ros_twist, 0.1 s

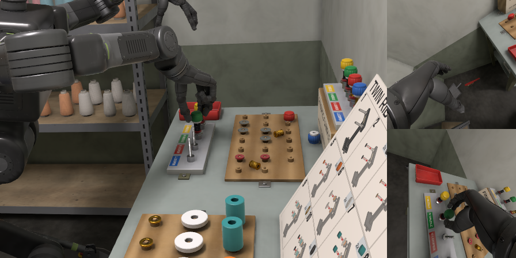R 468 -201 81, 3 2 -100, 79 62 4, 31, tips 15 24 124, 24 70 125, 7 71 126, -10 40 66, -22 39 59. L 468 252 196, 0 0 -100, -100 0 0, 96, tips 15 12 123, 21 -106 124, 4 -106 125, -13 -107 122, -28 -104 102. Base. Camera 363 -1309 508, 8 92 -39, 99 -12 -7

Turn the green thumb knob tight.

right_twist: {linear: {x: -0.002, y: -0.003, z: -0.005}, angular: {x: 0.00, y: 0.00, z: -0.04}}
right_gripper: {position: 0.025}
right_thumb: {thumb_x: 0.000, thumb_y: 0.026, thumb_z: 0.000}
right_index: {index_x: 0.000, index_y: -0.025, index_z: 0.000}
right_middle: {middle_x: 0.000, middle_y: -0.030, middle_z: 0.000}
right_ring: {ring_x: 0.000, ring_y: 0.000, ring_z: 0.000}
right_little: {little_x: 0.000, little_y: 0.000, little_z: 0.000}
left_twist: {linear: {x: 0.000, y: 0.000, z: 0.000}, angular: {x: 0.00, y: 0.00, z: 0.00}}
left_gripper: {position: 0.096}
left_thumb: {thumb_x: 0.000, thumb_y: 0.000, thumb_z: 0.000}
left_index: {index_x: 0.000, index_y: 0.000, index_z: 0.000}
left_middle: {middle_x: 0.000, middle_y: 0.000, middle_z: 0.000}
left_ring: {ring_x: 0.000, ring_y: 0.000, ring_z: 0.000}
left_little: {little_x: 0.000, little_y: 0.000, little_z: 0.000}
cmd_vel: {linear: {x: 0.000, y: 0.000}, angular: {z: 0.00}}
